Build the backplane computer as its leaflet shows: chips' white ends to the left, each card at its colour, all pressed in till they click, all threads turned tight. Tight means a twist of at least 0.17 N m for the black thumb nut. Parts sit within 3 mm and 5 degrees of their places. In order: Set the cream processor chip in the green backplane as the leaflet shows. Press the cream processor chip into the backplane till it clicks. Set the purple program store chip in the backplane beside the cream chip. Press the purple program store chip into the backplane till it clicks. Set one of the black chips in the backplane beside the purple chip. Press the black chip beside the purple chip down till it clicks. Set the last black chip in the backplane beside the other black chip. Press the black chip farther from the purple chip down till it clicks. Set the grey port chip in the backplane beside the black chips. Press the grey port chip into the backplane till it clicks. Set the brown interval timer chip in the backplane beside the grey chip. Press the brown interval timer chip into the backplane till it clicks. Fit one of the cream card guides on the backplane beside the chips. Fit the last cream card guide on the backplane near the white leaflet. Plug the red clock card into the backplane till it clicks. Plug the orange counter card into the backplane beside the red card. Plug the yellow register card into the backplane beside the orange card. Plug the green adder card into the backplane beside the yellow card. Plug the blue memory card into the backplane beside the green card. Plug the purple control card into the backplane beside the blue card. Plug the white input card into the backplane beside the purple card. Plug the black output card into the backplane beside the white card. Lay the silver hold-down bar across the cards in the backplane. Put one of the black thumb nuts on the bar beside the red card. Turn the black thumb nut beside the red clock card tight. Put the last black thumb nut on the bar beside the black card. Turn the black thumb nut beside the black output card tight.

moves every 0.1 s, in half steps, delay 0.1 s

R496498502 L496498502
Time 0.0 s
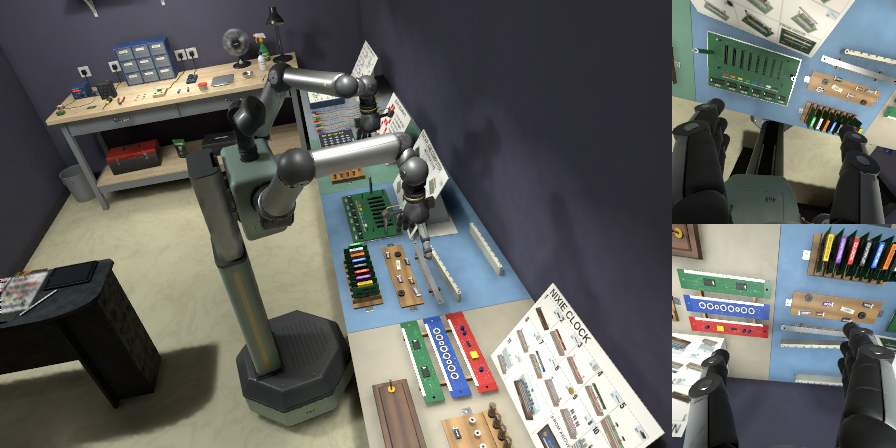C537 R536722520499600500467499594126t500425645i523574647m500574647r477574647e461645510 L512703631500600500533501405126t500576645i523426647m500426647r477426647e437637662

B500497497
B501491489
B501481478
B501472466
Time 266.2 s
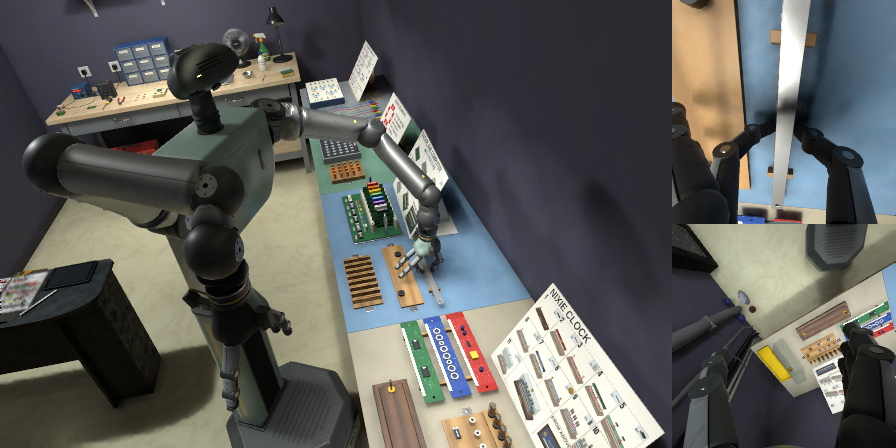C537 R454654370499600501533499594126t500425645i523574647m500574647r477574647e389576409 L549794564496600499599504513018t500519645i523397629m500484647r477399631e511673604

Lt500493497i500503503m500513494r500501500
L499496503t500485494i500506505m500524488r500503503
L496480506t500480491i500506505m500530484r500506505
L494460514i500506505m500528485r500506505
L486442536t500480491i500506505m500529485r500506505
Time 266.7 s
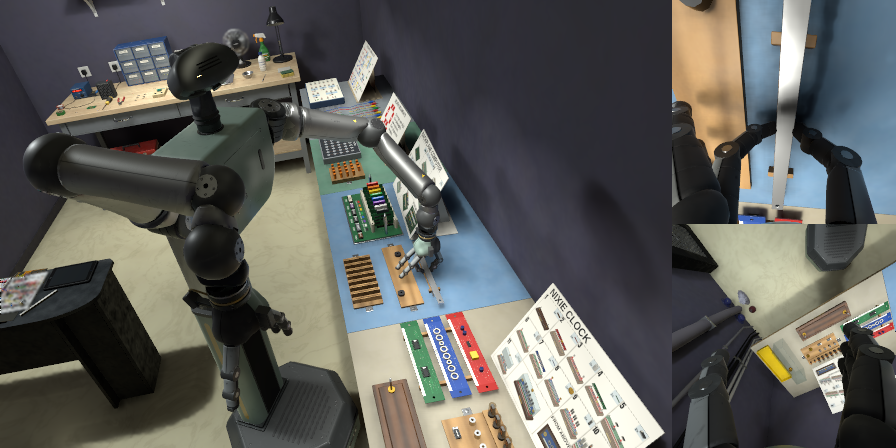C537 R454654370499600501533499594126t500425645i523574647m500574647r477574647e389576409 L549793565496600500599504513014t500518644i523402633m500486646r477403634e511672605

L478436560i500507505r500506504e487452569
L468442580i500507505
L465454591i500507504r500502501
L464462594i500507504
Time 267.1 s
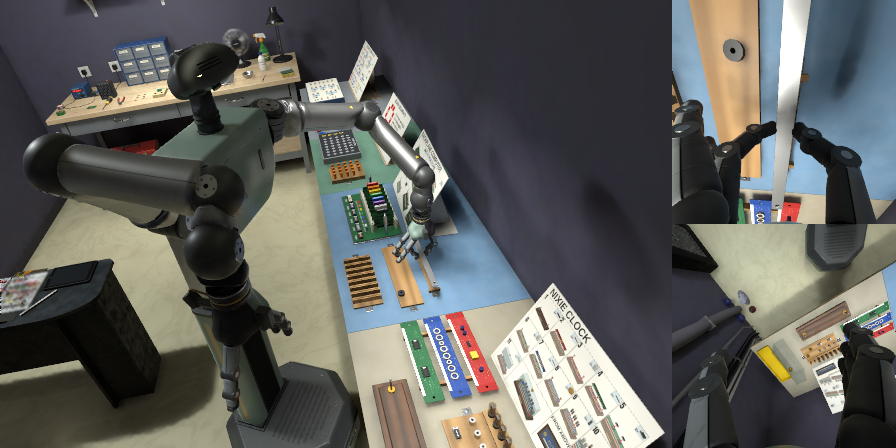C537 R454654370499600501533499594126t500425645i523574647m500574647r477574647e389576409 L544781576496600500599504513014t500517644i523409638m500486646r477412641e507662620

L465462596
L463462596i500506503
L464464594501500502500
L462462595i500505502
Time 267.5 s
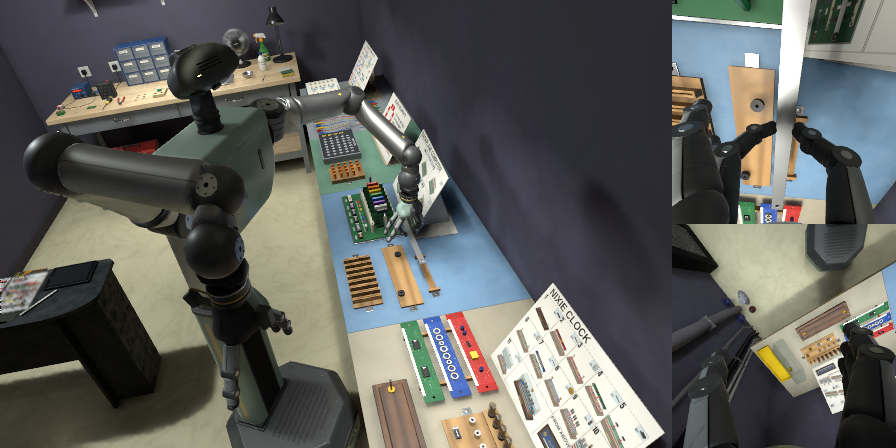C537 R454654370499600501533499594126t500425645i523574647m500574647r477574647e389576409 L537773597496600499599504513014t500517644i523416642m500486646r477416643e496655638

L463462596i500505502
L464464594
L461462597
L462462595
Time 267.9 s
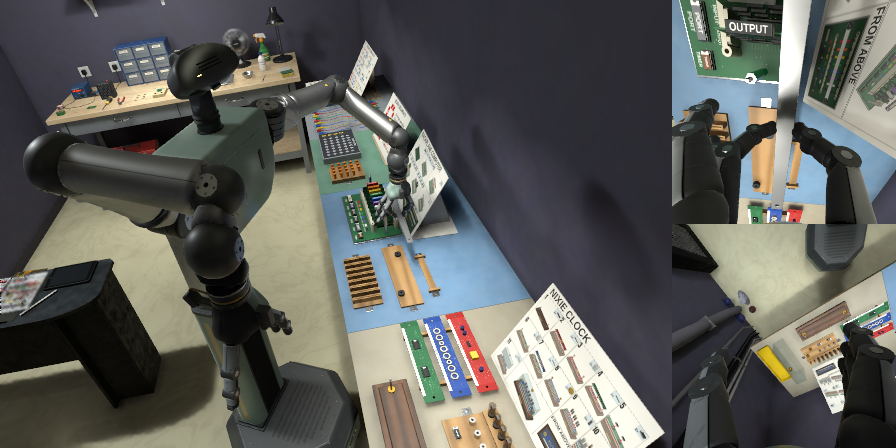C537 R454654370499600501533499594126t500425645i523574647m500574647r477574647e389576409 L529765617495600499599505513014t500517644i523422645m500486646r477416643e482649651

L463462596
L463462592
L462464595
L464474594
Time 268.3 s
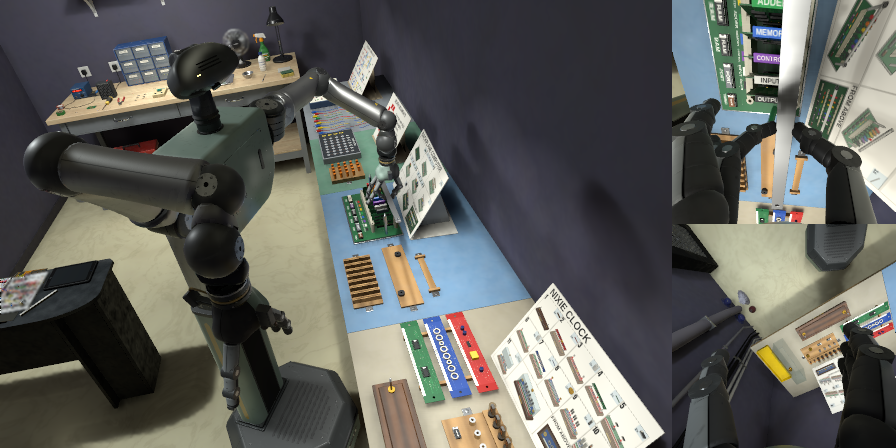C537 R454654370499600501533499594126t500425645i523574647m500574647r477574647e389576409 L521757638495600499599505514014t500517644i523422645m500486646r477416643e466644659

L463488596503500501500e453492514
L467522581e479502506
L474550564
L485556541
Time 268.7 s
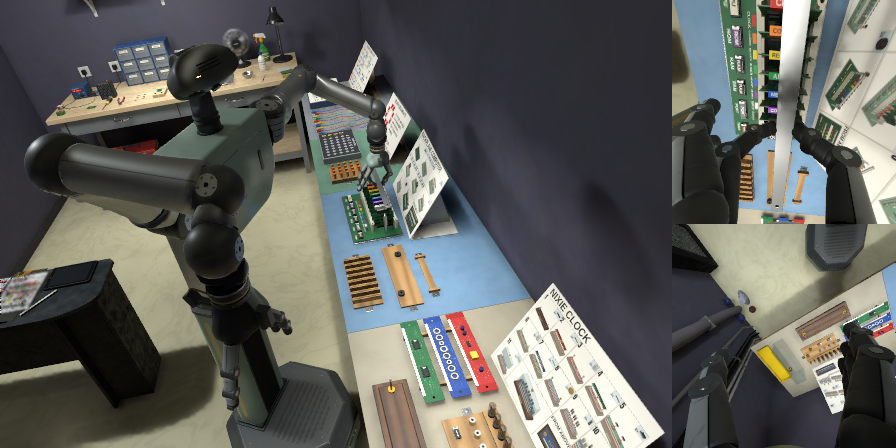C537 R454654370499600501533499594126t500425645i523574647m500574647r477574647e390577409 L513756657495600500599505514014t500517644i523422645m500486646r477416643e456642663

L490544521
L495520507
L496504500
hold
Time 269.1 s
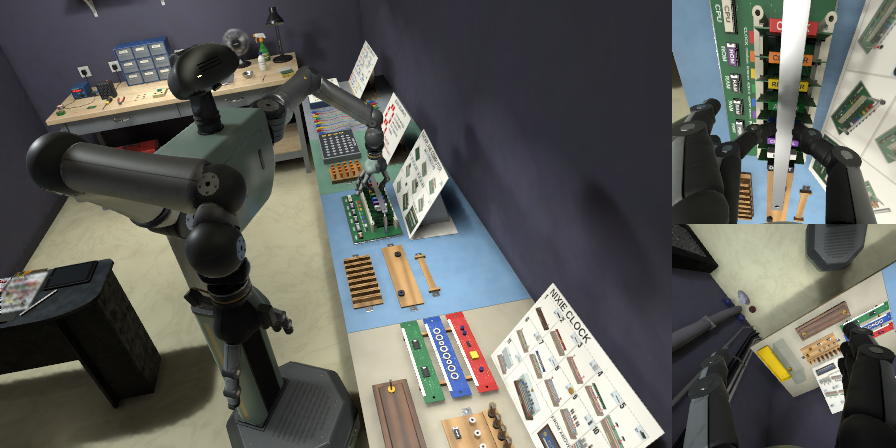C537 R454654370499600501533500594126t500425645i523574647m500574647r477574647e390577409 L512766664495600500599505513014t500517644i523422645m500486646r477416643e460643662

hold
hold
hold
hold
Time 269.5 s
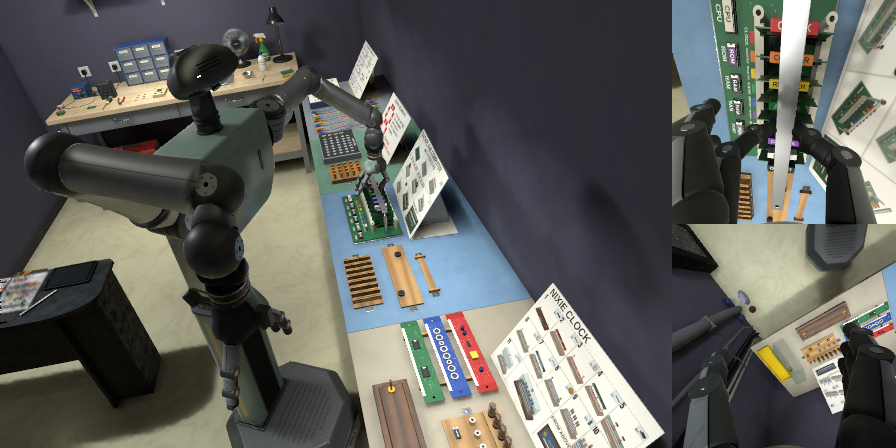C537 R454654370499600501533499594126t500425645i523574647m500574647r477574647e390577409 L511766663495600500599505513014t500517644i523422645m500486646r477416643e459643662

hold
hold
L497496499
hold
L499496498
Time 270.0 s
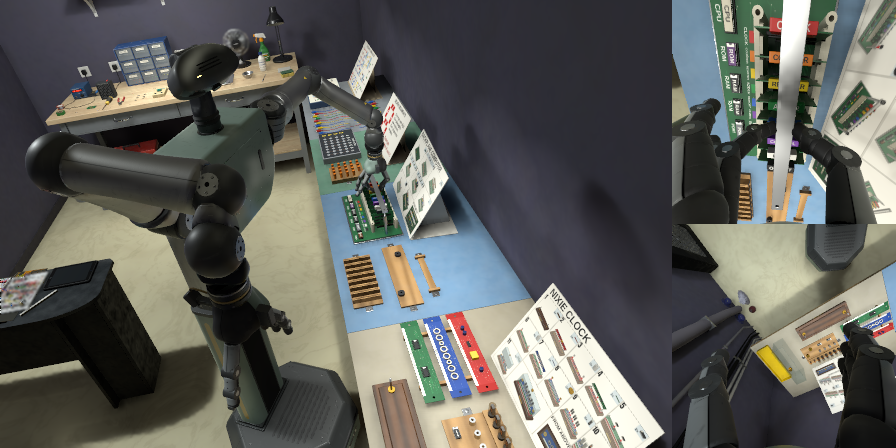C537 R454654370499600501533499594126t500425645i523574647m500574647r477574647e390577409 L511766663495600500599505513014t500517644i523422645m500486646r477416643e460643662

hold
hold
L497504499499500498500
L496510497
L495510498497500499500
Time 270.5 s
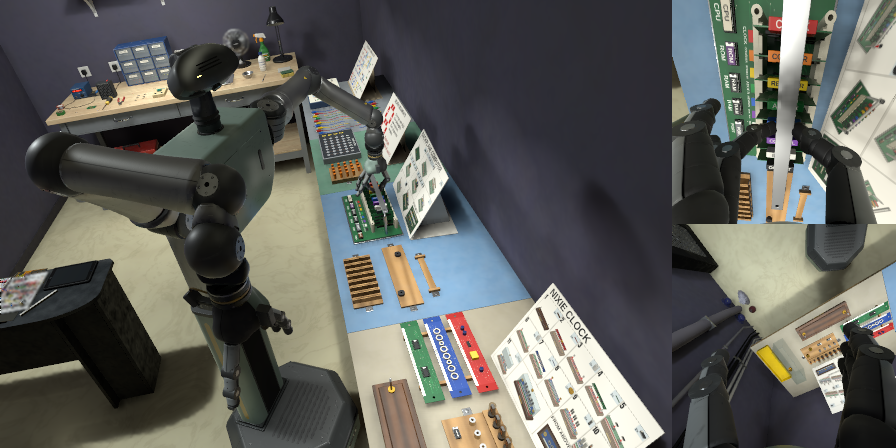C537 R454654370499600501533499594126t500425645i523574647m500574647r477574647e390577409 L512766663495600500599505513014t500517644i523422645m500486646r477416643e460643662

L497506499
L497506499
L499506498m500528486
L499506498
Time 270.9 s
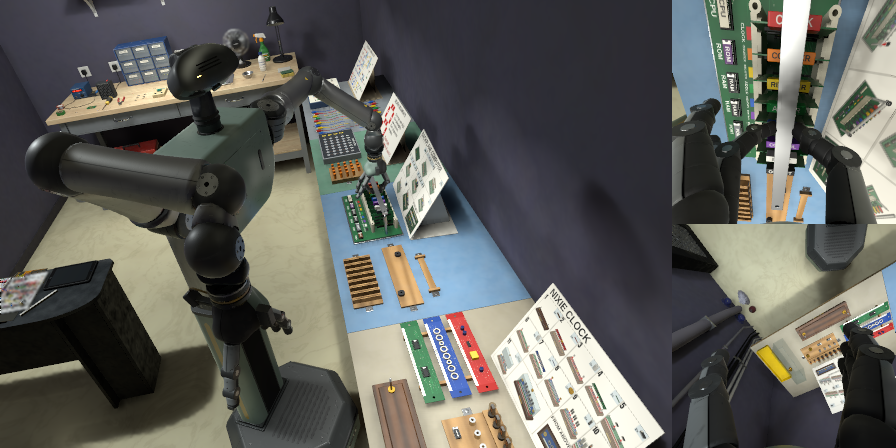C537 R454654370499600501533499594126t500425645i523574647m500574647r477574647e390577409 L511769663496600499599505513014t500517644i523422645m500486646r477416643e461644661

L497504499
L497502499
hold
hold
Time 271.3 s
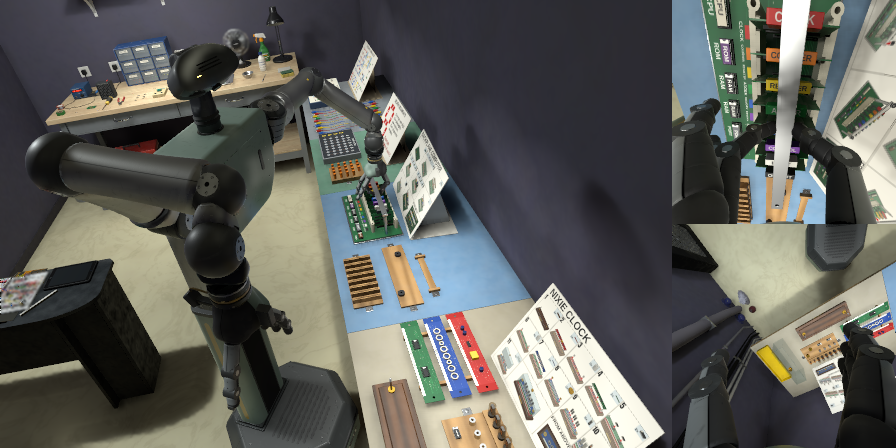C537 R454654370499600501533499594126t500425645i523574647m500574647r477574647e390577409 L511770663496600499599505513014t500517644i523422645m500486646r477416643e462644661

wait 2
L497500499501500497500
L497506499
L497508499
L497508499t500485494m500522490r500496498
